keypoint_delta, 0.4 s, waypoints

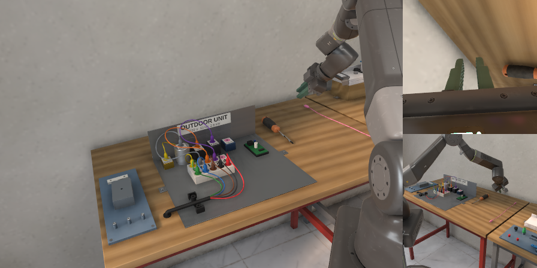R 348 443 1141, -43 72 55, -18 53 -83, 19. Base. Camera 1333, -4 46 89, 100 10 0

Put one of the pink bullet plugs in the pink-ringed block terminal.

R545526569540510509500488520
